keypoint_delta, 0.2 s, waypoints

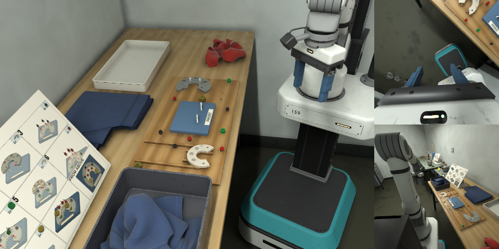R 270 453 694, 0 100 0, -50 0 87, 70. Base. Camera 721, -4 62 79, 100 6 0

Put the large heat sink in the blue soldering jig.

R470520560475500499525500501
